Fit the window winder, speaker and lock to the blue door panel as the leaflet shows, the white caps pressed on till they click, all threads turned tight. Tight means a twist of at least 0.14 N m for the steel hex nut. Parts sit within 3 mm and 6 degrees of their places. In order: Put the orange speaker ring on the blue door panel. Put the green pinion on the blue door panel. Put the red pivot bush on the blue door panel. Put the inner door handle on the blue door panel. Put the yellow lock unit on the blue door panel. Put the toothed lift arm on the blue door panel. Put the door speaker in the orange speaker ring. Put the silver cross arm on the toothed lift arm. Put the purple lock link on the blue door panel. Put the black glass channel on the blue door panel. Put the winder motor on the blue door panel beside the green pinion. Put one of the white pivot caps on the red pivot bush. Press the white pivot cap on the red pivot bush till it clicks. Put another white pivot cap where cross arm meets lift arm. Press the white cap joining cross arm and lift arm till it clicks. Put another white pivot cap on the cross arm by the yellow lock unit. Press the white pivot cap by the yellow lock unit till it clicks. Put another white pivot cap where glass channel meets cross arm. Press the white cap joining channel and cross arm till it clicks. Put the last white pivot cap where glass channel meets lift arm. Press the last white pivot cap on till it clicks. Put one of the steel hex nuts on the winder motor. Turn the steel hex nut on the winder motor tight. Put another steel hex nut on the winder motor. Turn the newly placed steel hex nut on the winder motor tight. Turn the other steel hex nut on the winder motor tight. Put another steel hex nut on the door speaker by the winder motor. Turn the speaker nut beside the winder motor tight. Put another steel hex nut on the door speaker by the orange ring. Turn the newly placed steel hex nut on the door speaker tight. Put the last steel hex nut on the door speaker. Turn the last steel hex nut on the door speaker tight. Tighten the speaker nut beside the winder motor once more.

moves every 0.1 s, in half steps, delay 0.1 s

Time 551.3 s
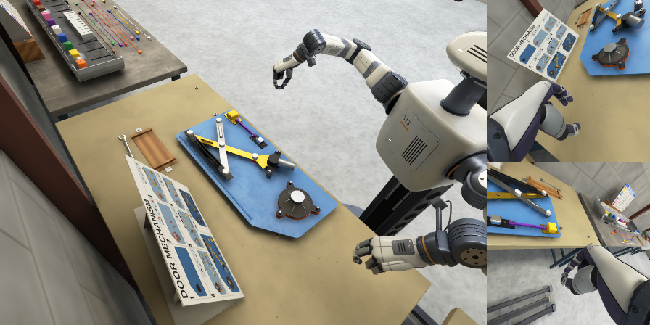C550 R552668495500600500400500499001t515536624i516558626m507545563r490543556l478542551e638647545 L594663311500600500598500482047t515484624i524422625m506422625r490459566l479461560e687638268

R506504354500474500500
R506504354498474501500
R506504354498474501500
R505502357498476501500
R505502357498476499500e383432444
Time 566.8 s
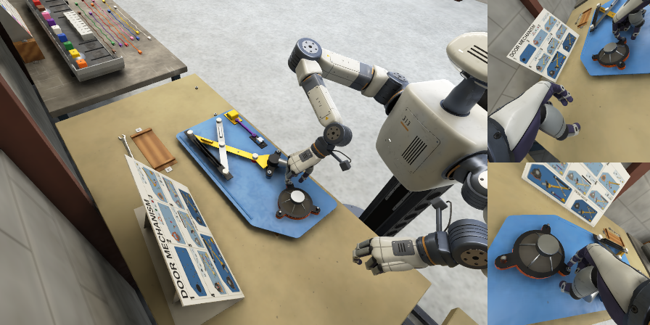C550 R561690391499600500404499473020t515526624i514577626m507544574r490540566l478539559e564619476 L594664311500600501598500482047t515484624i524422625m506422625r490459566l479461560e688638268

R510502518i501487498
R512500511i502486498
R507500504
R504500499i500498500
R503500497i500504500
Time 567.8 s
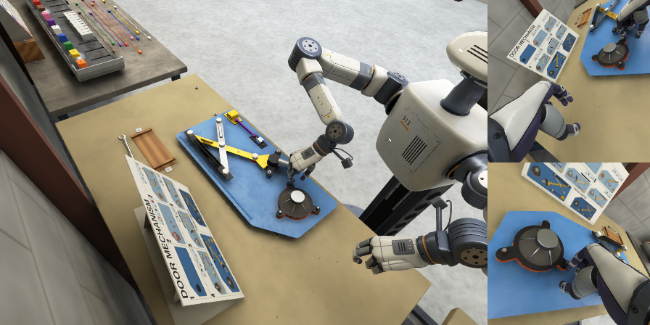C550 R563690392500600500404500474011t515526624i516560624m507544574r490540566l478539559e564619475 L594663312500600500598500482047t515484624i524422625m506422625r490459566l479461560e687638268

R492500475i499510502
R488502483i499512503
R486500490i499513502
R488500495i498513502
R494502500
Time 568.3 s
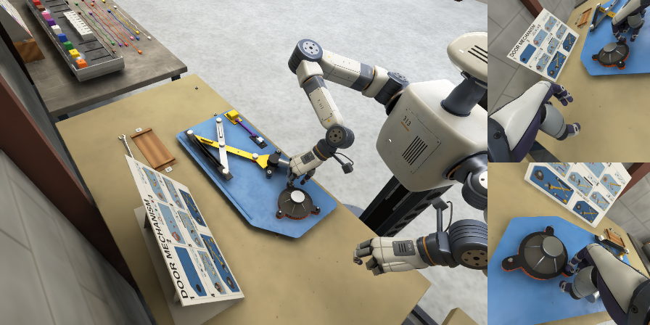C550 R561690387500600500404500473017t515526624i515572626m507544574r490540566l478539559e563619472 L594663311500600500598500482047t515484624i524422625m506422625r490459566l479461560e688638268

R497500505i499501500
R498500509i500495499
R500500515i501494499
R501500518i501494499
R504500522i500493499
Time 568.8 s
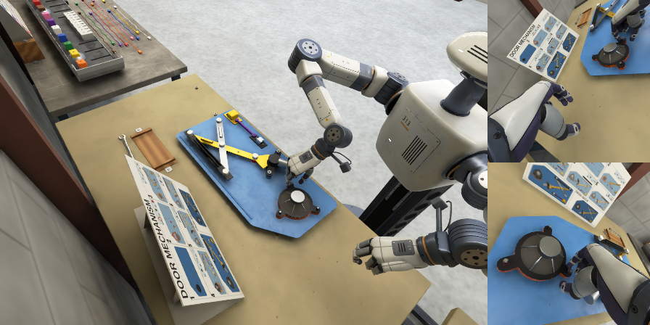C550 R560690389499600500404499473018t515526624i516573626m507544574r490540566l478539559e564619474 L594664311500600501598500482047t515484624i524422625m506422625r490459566l479461560e688638268

R507500523i499491499
R507502523i499489498
Ri499485498
Ri501484497
Ri502487497
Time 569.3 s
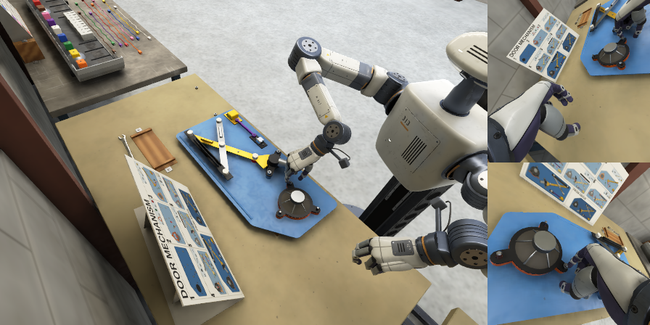C550 R561690393499600500404499473015t515526624i514569626m507544574r490540566l478539559e564619477 L594663312500600500598500482047t515484624i524422625m506422625r490459566l479461560e687638268

Ri501492498
R501500498
R503500503i500499500
R506500506i499501501
R506500506i499505501
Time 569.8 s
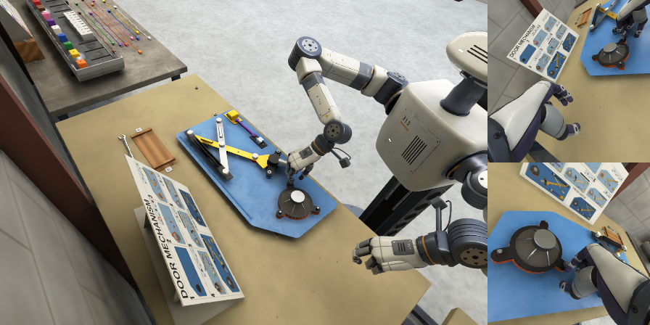C550 R562690394500600500404500473011t515526624i516560624m507544574r490540566l478539559e564619478 L594663311500600500598500482047t515484624i524422625m506422625r490459566l479461560e688638268

R505500503i499507501
R504500499
R502500493
R500500487
R499500484
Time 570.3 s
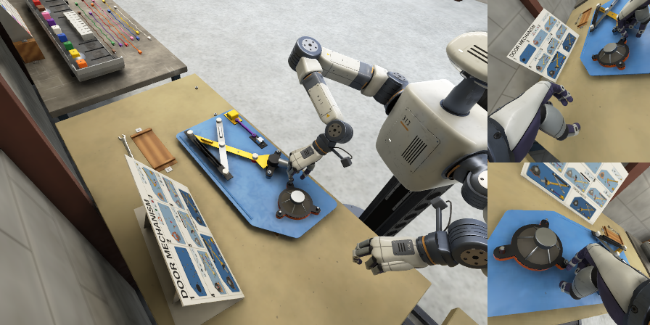C550 R563690393500600500404500473013t515526624i515565625m507544574r490540566l478539559e564619477 L594663311500600500598500482047t515484624i524422625m506422625r490459566l479461560e688638268

R498500480i500503501
R495500476
R492500475i499508502e498494480
R489502478i499510503
R487500485i499512503
